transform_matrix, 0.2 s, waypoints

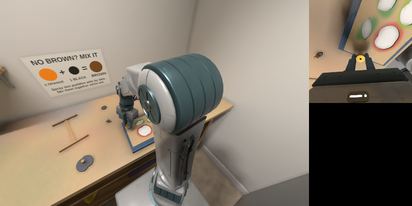R 381 45 58, -8 15 -99, -88 -48 0, 26. Base. Head -31 40. Camera -4 106 532, 65 -40 -65, -52 -85 0
matrix: 0.474 -0.877 -0.084 0.381 -0.864 -0.481 0.151 0.045 -0.172 0.001 -0.985 0.058; gripper: 0.026
base: 0.000 0.000 0.000
head: -0.548 0.707

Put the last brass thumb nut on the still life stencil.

matrix: 0.462 -0.883 -0.081 0.382 -0.870 -0.469 0.150 0.045 -0.170 0.002 -0.985 0.046; gripper: 0.001
